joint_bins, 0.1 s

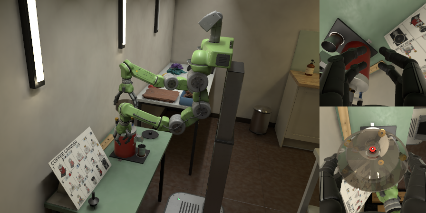R joints -29 23 64 29 113 156 -38, 544 61 1103, 0 0 -100, -100 0 0, 126, tips 19 -72 147, 18 72 147, -18 71 147, -18 -71 147. L joints 10 -15 49 74 148 125 -6, 504 223 920, 17 -18 -97, 70 71 0, 23, tips 18 20 146, 18 -20 146, -18 -20 147, -18 20 146. Torso joints 796. Base. Camera -53 1595 1811, 21 -89 -40, -96 -26 7

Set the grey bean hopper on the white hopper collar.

128 128 128 128 128 128 128 255 128 121 126 128 137 125 128 139 125 128 116 125 128 128 128 128 128 128 128 48 128 128 128 128 128 128 128 128 128 128 128 128 128 128 128 128
